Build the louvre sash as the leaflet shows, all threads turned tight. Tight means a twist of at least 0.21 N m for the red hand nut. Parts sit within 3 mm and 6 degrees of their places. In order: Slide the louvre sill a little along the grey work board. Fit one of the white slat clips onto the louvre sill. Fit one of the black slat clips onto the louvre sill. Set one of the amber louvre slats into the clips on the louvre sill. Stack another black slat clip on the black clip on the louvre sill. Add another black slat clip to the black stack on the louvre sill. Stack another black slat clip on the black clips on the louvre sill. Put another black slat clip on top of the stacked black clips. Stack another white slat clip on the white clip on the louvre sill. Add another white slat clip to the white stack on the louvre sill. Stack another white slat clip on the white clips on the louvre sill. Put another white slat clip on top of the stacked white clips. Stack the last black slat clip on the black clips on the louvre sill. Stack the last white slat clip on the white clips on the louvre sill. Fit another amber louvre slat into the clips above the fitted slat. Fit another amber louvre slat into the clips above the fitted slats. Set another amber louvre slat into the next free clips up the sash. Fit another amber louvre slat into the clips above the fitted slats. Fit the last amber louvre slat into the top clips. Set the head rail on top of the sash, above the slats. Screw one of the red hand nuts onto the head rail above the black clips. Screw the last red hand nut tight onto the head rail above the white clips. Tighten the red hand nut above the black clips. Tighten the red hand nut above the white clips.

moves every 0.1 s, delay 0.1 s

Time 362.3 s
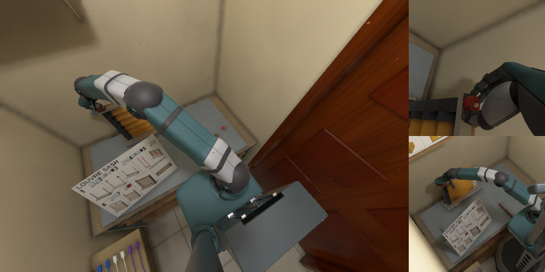C559 R359638374502593538400500505026t515526624i521568625m504567625e461565314

hold
R501501502497503500500t501508499
R501500503491510501500
R500500504486517502500
R500500505484520503500t502510498
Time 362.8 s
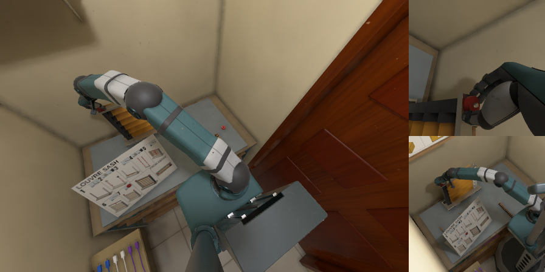C559 R359638374503594533401500511026t514526625i522567625m504566625e461566315

R501500506484521504500t504511497i499494499m500498499
R502500505485522505500t505512497m500497499
R502500505488519505500t505513497i499494499
R502500505493511503500t503512497i499494498m501495498
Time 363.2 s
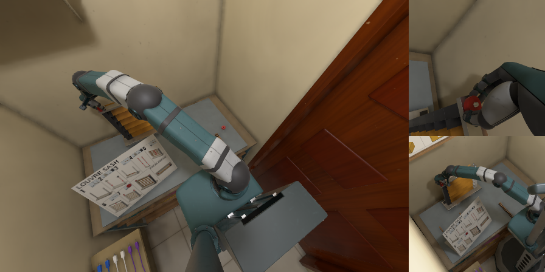C559 R359638374504599509408500539024t514527624i522565625m504566625e459570317

Rt503513497i499493498
Rt503514496m500494498
hold
R502500503498504502500t504516495i499492497
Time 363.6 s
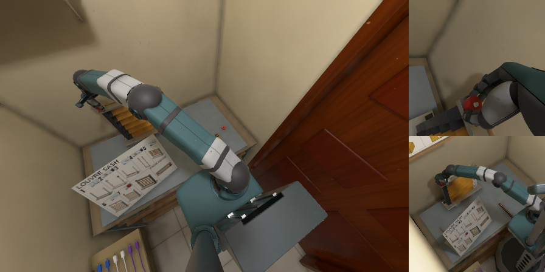C559 R359638374502600503412500548023t514527624i522565625m504566625e460570318

R503500505493513505500t504517495i499491497m500493498
R504500506488521509500
R505501506486524511500t504519495i499489497
R505501505488521511500
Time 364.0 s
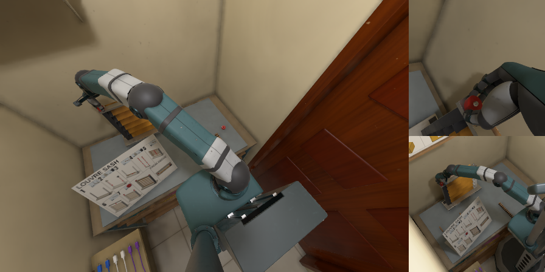C559 R359638375495600494421500561023t514528624i522565625m504566625e461569318

R505501504493513507500t504521494i499488497m501492498
hold
Rt505522493i498486495m501490497
Rt505523492i498485495
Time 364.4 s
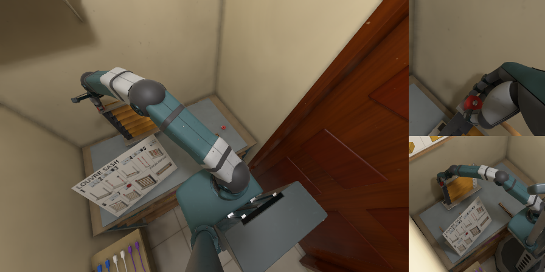C559 R359638375483598486434500575023t514529624i523565626m504567625e462566318

R503501504499502501500
R504501504496507504500t506525491i498484494m500489496
R505501504494512507500
R505502504493513509500t506527490i497483494
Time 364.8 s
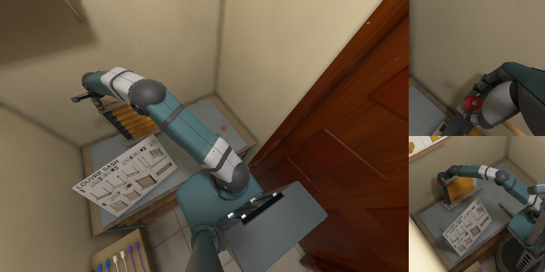C559 R359638375479596484438500579022t514529624i523564625m504567625e463566318

R506501503494512508500
R505501503496507505500t506529489i497482493m500489497
hold
Rt506530488i498480492m501488496
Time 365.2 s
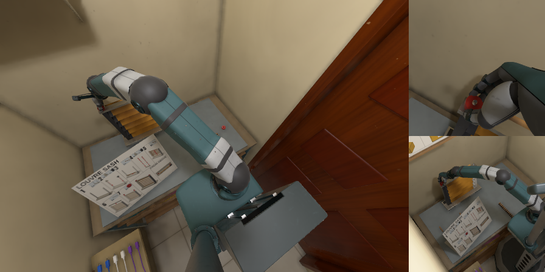C559 R359638375468593481448500586022t515529624i522565626m504567625e465563317

Rt506531487i499479492m501487496
R504501503501499499500t504520494i499487496m501492498
R502500503503494495500t500503499i499498499m500499500
R499499501508485489500t499498500i499502500m499502500
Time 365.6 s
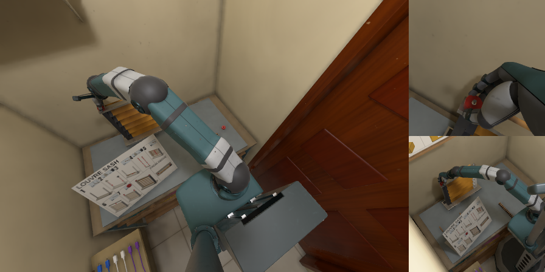C559 R359638375470593482447499585022t516529624i523565626m504567625e465563317

R497499500515473483500t499496500i499504500m499504500
R496499498521464481500t498492500i499508500m499509500
R497499496525459482500t498491500i499510500m500507501
R497500494527458485500t499493500i499506500
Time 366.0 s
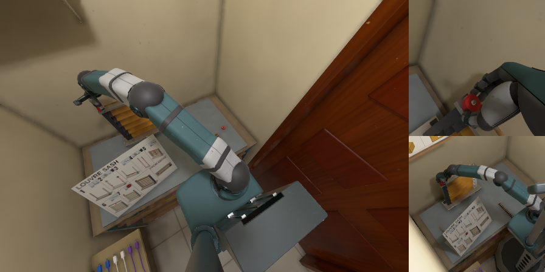C559 R359638375497600498418499557035t515522624i521571626m503573625e461568318

R499500492530459489500t500498500
R500501493527466493500t500513500i500488500m501490500
R501500496516481497500i500487500m501488500
R500500499506493499500t500512500i500488500m501488500
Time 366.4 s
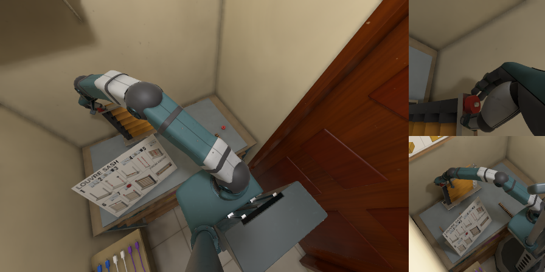C559 R359638374502593536400500507033t515523625i521571626m504570626e461566315

R500501502t501506498i500495498m500499499
R501501502499501499500t501507498
Rt500508497i500496497
Rt500506498i500495498
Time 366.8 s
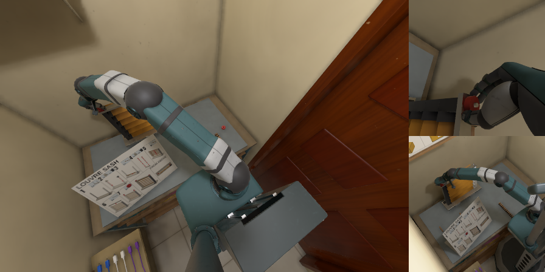C559 R359638374502593538400500505026t515526624i521568626m504567625e461565314

R500501501500500500500t500505499i500495499
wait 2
R500500502493508501500
R500500504486516502500
R500500505484520503500t500507499m500499500
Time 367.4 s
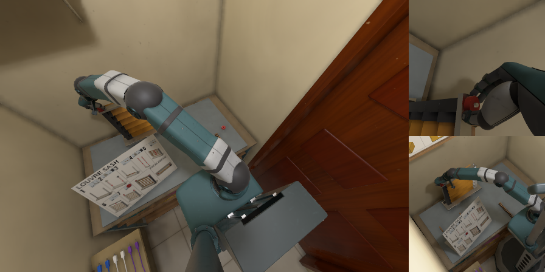C559 R359638374503594534400500509026t515526624i521567625m504567625e461566315

R501500505484520504500t501508498i499495499m500498499
R501500505485521505500t502509498i499495499m500497499
R502500505486520505500t503510498i499494499m500496499
R502500505491513504500t504510498
